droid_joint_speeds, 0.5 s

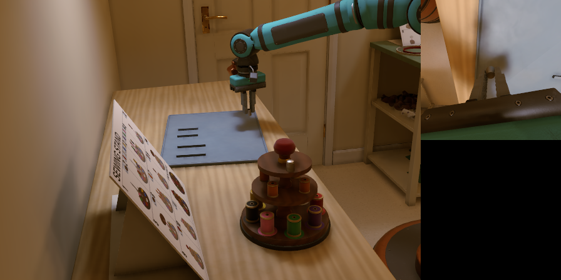R joints 61 11 95 0 74 37, 404 -612 77, 0 0 -100, 99 -13 0, 16. Camera 1229 633 601, -44 -81 -39, -87 50 -6

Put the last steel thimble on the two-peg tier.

[-0.29, -0.20, 0.09, 0.00, 0.11, 0.29, 0.89]
